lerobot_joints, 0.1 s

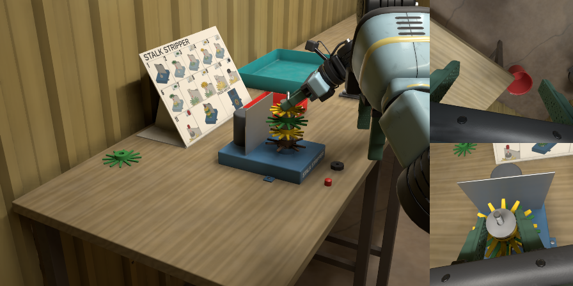R joints -23 107 62 127 54 -72 -105, 552 -385 178, 73 -21 -65, -26 -96 1, 38. L joints 138 18 -67 97 -70 115 -93, 428 57 287, 0 0 -100, 0 100 0, 110. Torso joints 342. Base. Camera 581 824 629, 12 -90 -42, -99 -12 -2
{"right_j1.pos": -23.0, "right_j2.pos": 107.0, "right_j3.pos": 61.8, "right_j4.pos": 126.8, "right_j5.pos": 53.7, "right_j6.pos": -71.9, "right_j7.pos": -105.2, "right_grip.pos": 35, "left_j1.pos": 137.6, "left_j2.pos": 17.9, "left_j3.pos": -66.6, "left_j4.pos": 96.8, "left_j5.pos": -69.6, "left_j6.pos": 115.2, "left_j7.pos": -93.3, "left_grip.pos": 100, "t1.pos": 341.7, "forward.pos": 0.0, "left.pos": 0.0, "turn_left.pos": 0.0}

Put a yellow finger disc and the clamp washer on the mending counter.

{"right_j1.pos": -22.3, "right_j2.pos": 107.2, "right_j3.pos": 62.0, "right_j4.pos": 126.6, "right_j5.pos": 54.7, "right_j6.pos": -72.4, "right_j7.pos": -105.8, "right_grip.pos": 26, "left_j1.pos": 137.6, "left_j2.pos": 17.9, "left_j3.pos": -66.6, "left_j4.pos": 96.8, "left_j5.pos": -69.6, "left_j6.pos": 115.2, "left_j7.pos": -93.3, "left_grip.pos": 100, "t1.pos": 341.7, "forward.pos": 0.0, "left.pos": 0.0, "turn_left.pos": 0.0}
